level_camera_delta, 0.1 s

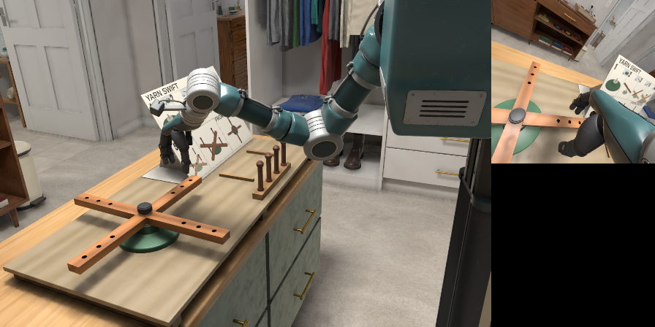R -186 424 979, -5 100 -4, -62 0 78, 63, tips 15 5 125, 24 85 126, 6 83 126, -10 40 66, -21 39 59. Base. Camera 619, -2 40 91, 100 4 0

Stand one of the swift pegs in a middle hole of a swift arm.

R541498538497499503486t500509500i500493500m500496500r500500499l500500500 B500500500
